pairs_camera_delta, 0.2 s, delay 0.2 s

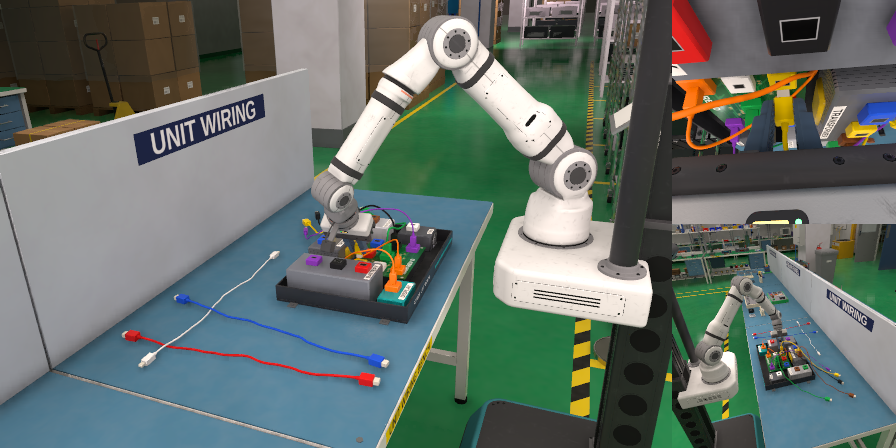R 53 56 1349, 27 55 79, -92 -10 38, 18. Base. Camera 636, -4 -93 -37

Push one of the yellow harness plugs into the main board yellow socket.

position x=+0 y=+11 z=+4 rotation rx=+0.0 ry=+0.0 rz=+0.1 grip=-18 | base forward=+0 left=+0 turn_left=+0.0
